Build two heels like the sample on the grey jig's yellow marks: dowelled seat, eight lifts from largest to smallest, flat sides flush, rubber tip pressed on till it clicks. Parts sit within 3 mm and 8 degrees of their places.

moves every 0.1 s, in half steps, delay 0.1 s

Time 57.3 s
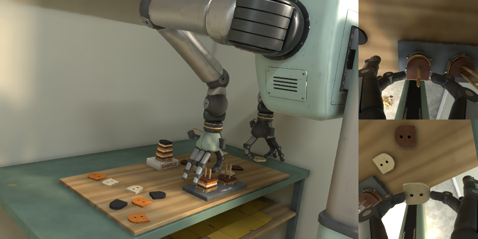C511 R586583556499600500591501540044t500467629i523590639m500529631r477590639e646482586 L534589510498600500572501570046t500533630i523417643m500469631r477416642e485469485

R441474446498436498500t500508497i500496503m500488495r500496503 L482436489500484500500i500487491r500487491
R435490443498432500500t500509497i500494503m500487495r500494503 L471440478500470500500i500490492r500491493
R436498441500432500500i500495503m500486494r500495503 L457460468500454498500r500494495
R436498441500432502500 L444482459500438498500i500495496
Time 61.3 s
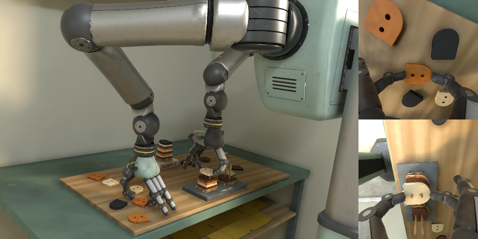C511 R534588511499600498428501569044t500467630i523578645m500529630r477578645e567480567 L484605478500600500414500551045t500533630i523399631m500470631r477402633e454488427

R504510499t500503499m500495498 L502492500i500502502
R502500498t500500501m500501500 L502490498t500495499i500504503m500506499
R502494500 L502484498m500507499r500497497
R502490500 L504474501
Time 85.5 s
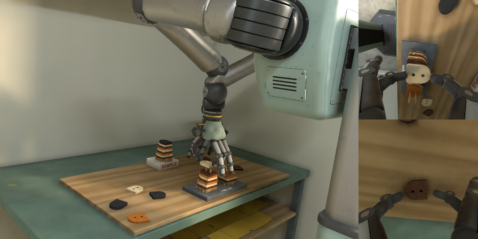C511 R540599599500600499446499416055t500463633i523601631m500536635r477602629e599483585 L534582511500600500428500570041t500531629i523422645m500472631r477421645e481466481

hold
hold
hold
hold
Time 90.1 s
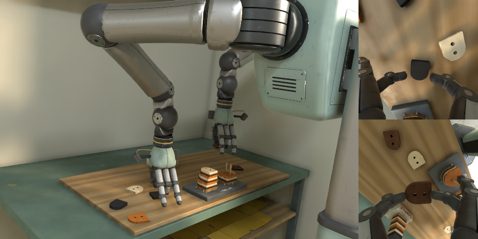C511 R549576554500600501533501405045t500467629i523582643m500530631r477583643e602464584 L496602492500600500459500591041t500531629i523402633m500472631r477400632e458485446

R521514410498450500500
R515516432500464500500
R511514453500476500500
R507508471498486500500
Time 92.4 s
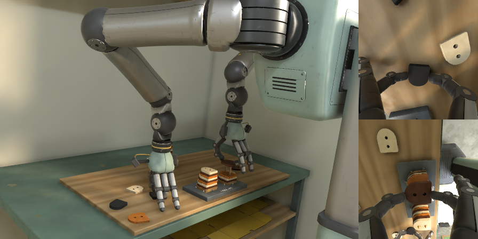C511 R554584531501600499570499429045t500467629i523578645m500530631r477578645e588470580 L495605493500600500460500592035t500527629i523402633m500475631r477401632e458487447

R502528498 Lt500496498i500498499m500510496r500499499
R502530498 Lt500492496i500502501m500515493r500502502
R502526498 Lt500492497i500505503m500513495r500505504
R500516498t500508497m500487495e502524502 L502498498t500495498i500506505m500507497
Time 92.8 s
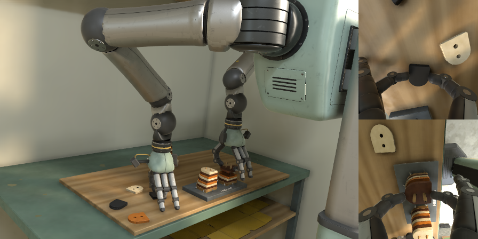C511 R555591531501600499570499429045t500467629i523578645m500530631r477578645e587475580 L495605493500600500460500592032t500527629i523402633m500477630r477402634e458487447

Rt500503499m500495499 L502494498t500498499i500507505m500503499r500502502
R502498500t500500501m500501500 L502492498i500505504r500500499
R502492500t500499501 L500484500i500498499r500498499
R502488498t500499502m500502500 L502474500t500495499m500506499
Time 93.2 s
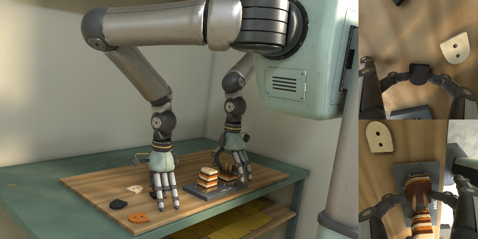C511 R554593531501600499570499429045t500467630i523578645m500530631r477578645e587478581 L496604492500600500460500592032t500527629i523409638m500477630r477406636e458487447

R502484498t500497504i500506497m500504503r500506497 L506456501502498500500m500507498
R500476498t500498502i500514492m500502501r500514492 L510438502500490500500t500494498i500497498m500508497r500500499
R500456498t500500499i500517490r500515491 L517422505500476500500t500493497m500510496r500502502
R502440500i500513491r500513491 L528414511500462500500m500511496r500505503
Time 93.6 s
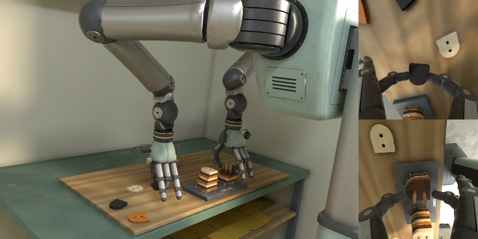C511 R554589531500600499570499429051t500465633i523583643m500533633r477583643e588475581 L496595493500600500457500590031t500526629i523406637m500477630r477405635e457481445

R503438505i500512491r500512491 L542424516498446500500t500492497i500501500m500512495r500506504
R506448513r500509493 L551440520498432500500e517472542
R508482534500502500500i500506495r500506495 L556462525498422500500t500491496i500502502m500513494r500505503
R512518555r500503497 L560482525498416498500i500506504m500514494r500505503
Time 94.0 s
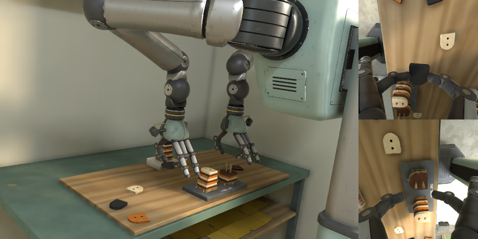C511 R555577532500600499570499429049t500466631i523600632m500533632r477599632e593466582 L504579496499600501425499567031t500526629i523407637m500477631r477410639e459474450

R519550575502502500500e562540526 L560496525498416498500
R522566589502502500500e573556526 L558500525498416498500t500490495m500516493r500505502
R523572584502504500500e564564518 L560500525498416500500t500489495i500504503r500504502e534496561
R520568571e553562510 L561500523498416500500t500488495i500505503m500517492r500505502e536492559
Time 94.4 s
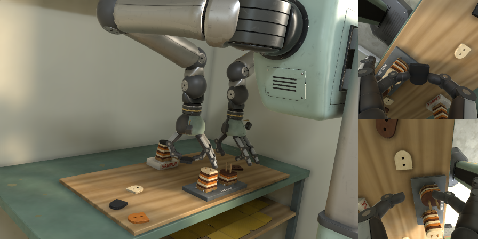C511 R558586548500600499569499428049t500466630i523602629m500533632r477602629e606473587 L517577502500600500400500509031t500526629i523412640m500477631r477416642e464476461

R515556552 L555504520500422500500i500503502r500504502e532510549
R510542534 L550508517500428498500i500500499e531520540
R503528515 L540514513500440498500i500500499r500502501
R500516502502502500500 L529518509500454498500i500501500e521514528
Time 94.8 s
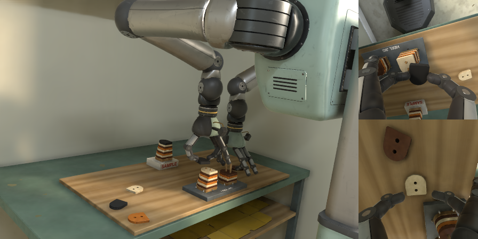C511 R562599561500600500568500427049t500466630i523602629m500533632r477602629e614483588 L530578508500600500413500451030t500526629i523416643m500477631r477421644e472477473

R500508498 L522516504500470500500i500505502r500501501e520502524
L514506503500482500500i500506503e514492515
L506500501e505492505
L500500498500498500500
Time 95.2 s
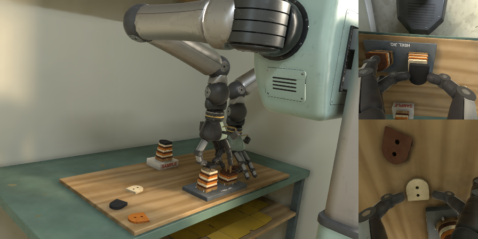C511 R561601561500600500568500426049t500466630i523602629m500533632r477602629e614484588 L535581510500600500428500431030t500526630i523419644m500477631r477422645e477478478

hold
hold
hold
hold
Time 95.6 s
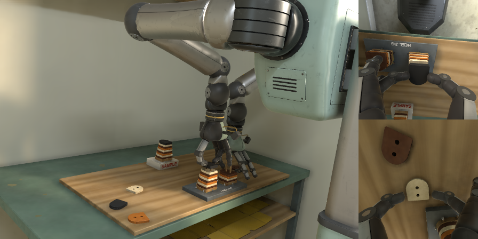C511 R561601561500600500568500426049t500466630i523602629m500533632r477602629e614484588 L535582510500600500429500430031t500526630i523422645m500477631r477422645e477478479

R499496496 L499498496
hold
hold
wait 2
R500504498500498500500 L502500498502500500500
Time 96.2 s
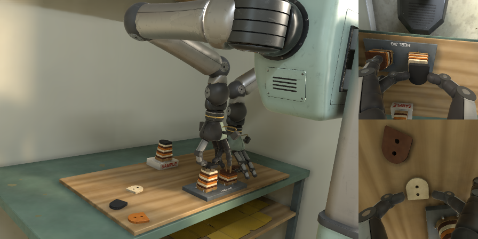C511 R561601561500600500568500426049t500466630i523602629m500533632r477602629e613484588 L535581510500600500429500430031t500526630i523422645m500477631r477422645e477478478

R500508498 L504500499
R500512498500498500500 L505502497502500500500
R500514498t500501499m500499499r500501500 L502502498
R501510496t500504499m500495499 L500506498
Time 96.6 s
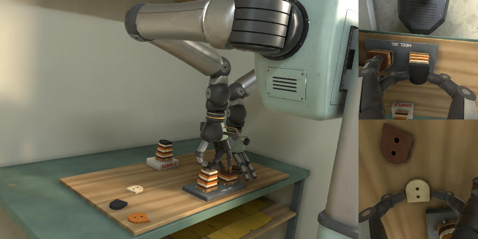C511 R561603561500600500569500427049t500466630i523602629m500533632r477602629e613485588 L535582510499600501429500430031t500526630i523422645m500477631r477422645e477478479

L500508498
R500500498t500504499m500496499 L501510496
Rt500498500m500499499 L501510496
Rt500501500i500499501m500494498r500498501 L501510496
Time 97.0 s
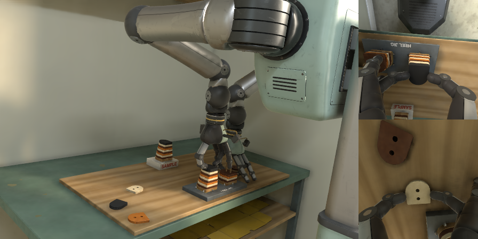C511 R561604561500600500569500427043t500468629i523602629m500529631r477603629e613486588 L535584510499600501429500430032t500526630i523422645m500477631r477422645e477480479

Ri500496504r500497503 L501514496
R500498498i500495505r500496503 L501516496
R500496500t500502499i500495504r500494505
R500494500t500503498i500498501r500497503 L501514496
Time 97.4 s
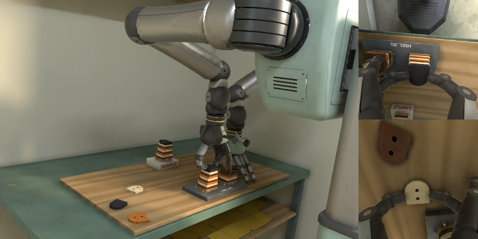C511 R561604561500600500569500427042t500468630i523599633m500527630r477599632e613486588 L535585510499600502429501430032t500527629i523422645m500476630r477422645e477480479

R500490498i500499501 L501512496500500500500
R500482498t500505498i500497502m500494499 L501506496
R498474498i500496503m500493498r500502498 L501498496t500491497m500514495
R499456496500498500500t500506498i500497502m500491497r500500499 L501496496t500497499m500505499
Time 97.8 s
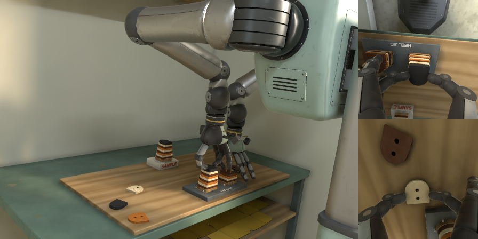C511 R561602561500600500569500427041t500468629i523595635m500527631r477596635e613485588 L535585510499600501429500430032t500527629i523422645m500476630r477422645e477480479

R499438494500494500500i500497502m500490497 Lt500500499m500500499
R496422487500486500500t500507498i500496503m500489497r500501499 L501496496t500501499m500499499
R495418481500476500500e496448497 L501494496t500500499m500501499
R495430475500466500500t500508497i500496502m500488495r500502498 L499486496m500501500
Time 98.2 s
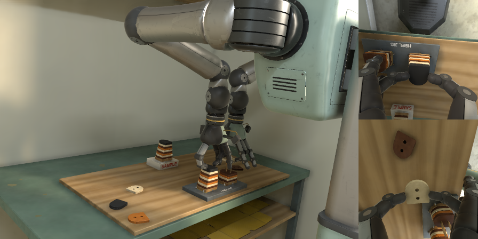C511 R561587560499600500574500433041t500468629i523591638m500527631r477592638e616478588 L535584510499600501429500430033t500527629i523422645m500476630r477422645e477480479

R494452468500458498500t500509497m500486494r500502499 L499476496t500502500i500496498m500497500r500496498
R492474464500452498500t500510497i500497502m500485494r500501499 L499460496t500506501i500487493m500493501r500486492e495466495
R492492464500450500500i500495503m500484493r500501499 L494452491t500509504i500486492m500490503r500486492
R493498462500448500500t500511496i500494504r500499500 L480458478500504500500i500487492m500492504r500487491
